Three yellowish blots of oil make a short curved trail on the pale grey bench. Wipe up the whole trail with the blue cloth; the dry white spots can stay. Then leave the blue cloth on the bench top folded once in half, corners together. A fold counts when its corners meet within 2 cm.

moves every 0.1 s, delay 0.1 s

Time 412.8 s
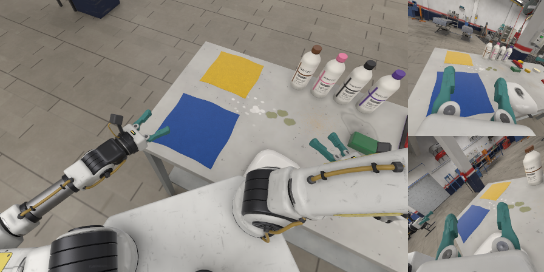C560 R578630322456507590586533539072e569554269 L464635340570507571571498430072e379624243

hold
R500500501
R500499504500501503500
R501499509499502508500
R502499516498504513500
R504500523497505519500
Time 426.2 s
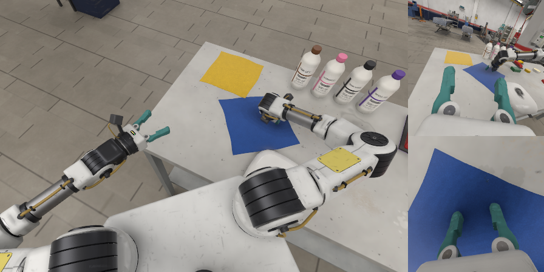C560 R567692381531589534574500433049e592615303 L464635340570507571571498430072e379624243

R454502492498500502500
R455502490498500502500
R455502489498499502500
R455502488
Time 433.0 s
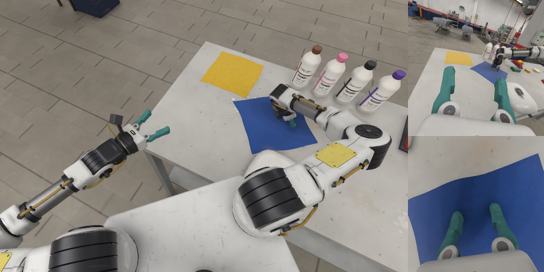C560 R590692378548588508517500401049e591614307 L464635340570507571571498430072e379624243

R466502496
R457502495500499500500
R453502495
R451502495500498501500
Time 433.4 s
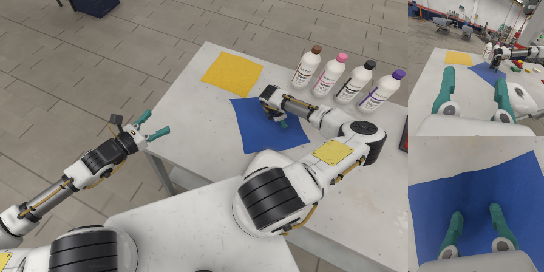C560 R578692377548587508517500401049e589614310 L464635340570507571571498430072e379624243

R452502495500498501500e488509516
R452502494500498501500e486511517
R452502493e484512518
R452502491500499500500
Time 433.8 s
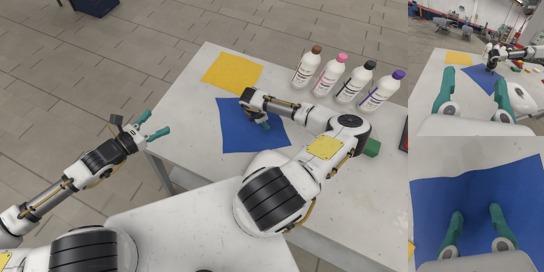C560 R560692375548587510520500402049e584617316 L464635340570507571571498430072e379624243

R452502488
R452502487500498501500
R453502488
R453502492500497501500
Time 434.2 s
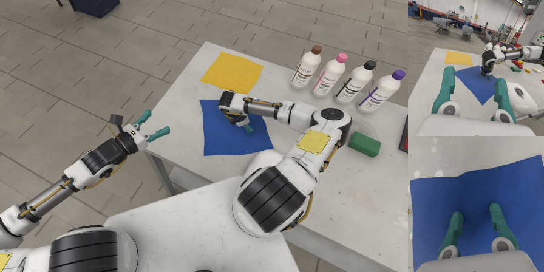C560 R541692371548587510521500402049e577620324 L464635340570507571571498430072e379624243

R454502495500497501500
R456502499500497501500
R461502502500497501500
R469502501
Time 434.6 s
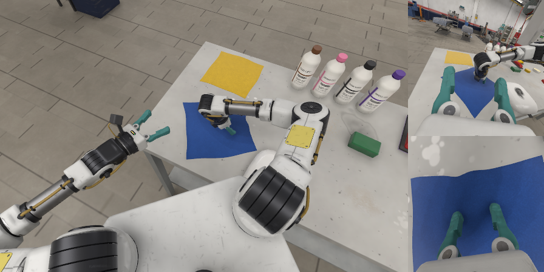C560 R524692370547587512525500403049e567623331 L464635340570507571571498430072e379624243

R478502499500498501500
R491502499
R503502500
R513502502
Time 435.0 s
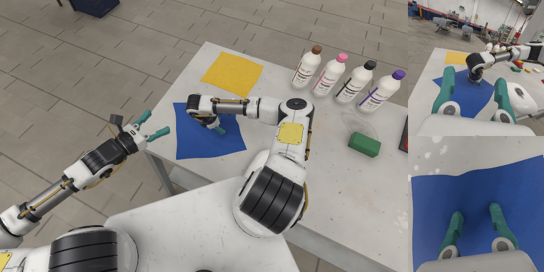C560 R515692370547587513527500404049e561624335 L464635340570507571571498430072e379624243

R518501503500500500500
R519494503500500498500
R517485503501501497500e509494496
R517473505502502495500
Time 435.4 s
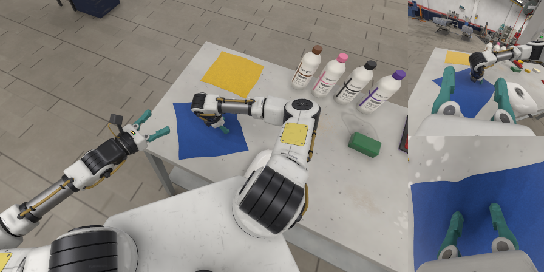C560 R520692371547587513527500404049e564623333 L464635340570507571571498430072e379624243

R518466508502502493500
R524470512502502492500
R528477514502502492500e503474501
R521488510e500478502
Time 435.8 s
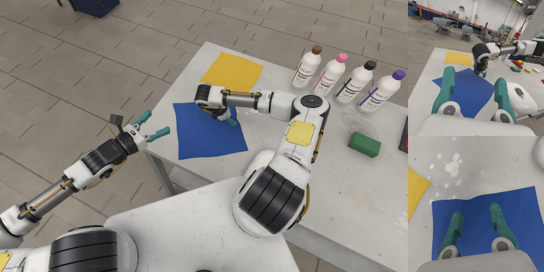C560 R528681374554583514525500403049e567617332 L465635340570507571571498430072e379624242

hold
R501498500500500499500
hold
hold
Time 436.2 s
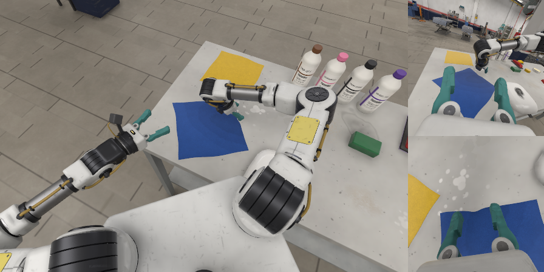C560 R533677377558580514524500403049e567610332 L464634340570507571571498430072e379624242

L500501501500500501500
L498509508498499505500
L493524520495499511500
L488540532492499519500e500497533
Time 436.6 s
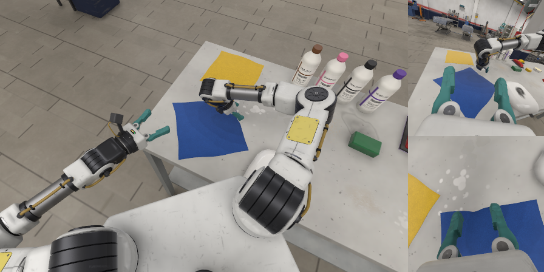C560 R533677377559580514524500403049e567610332 L464636341570509571571499430072e379624244

L485553541488501527500e503501544
L485560544485504532500e507502553
R501500499 L489559541483509534500e513499561
L496552534481515532500e520498564
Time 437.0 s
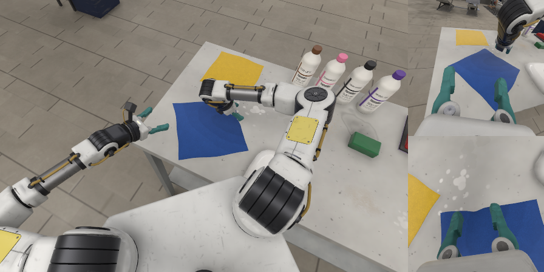C560 R533678377559580514524500403049e567611332 L459656357563541566568512428072e380623260

L505541524480521528500e526497563
L514528514481524522500e531496559
L521516505483526516500e533496551
L523506499486524509500
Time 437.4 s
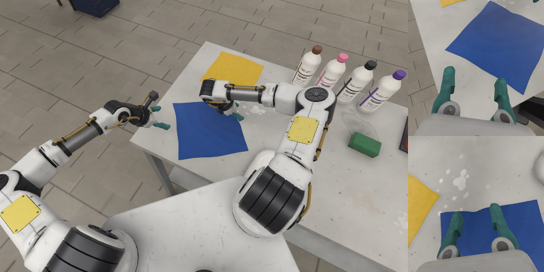C561 R533678377559580514524500403049e568611332 L460673367553577536542513410072e389623284

L520500496489519504500
L513499496494512502500
L506499498
L501499499499501500500
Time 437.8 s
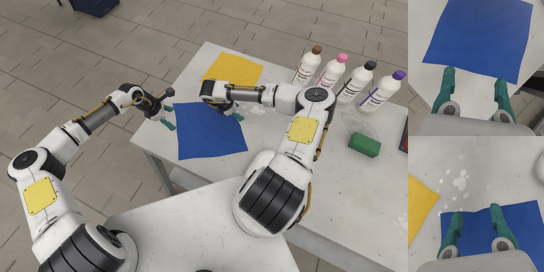C561 R533678377558580514524500403049e567611332 L468675367553585508515500401072e399622296

hold
hold
hold
hold
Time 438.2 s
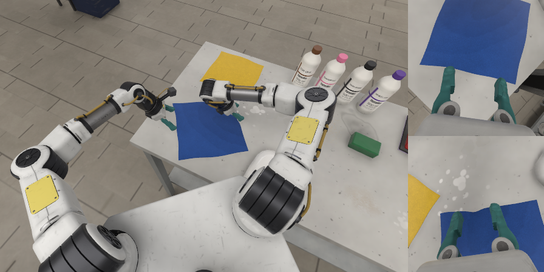C561 R533678377558580514524500403049e567611332 L468675367553585507514499401072e400622297

L500499498
L499499497
hold
hold
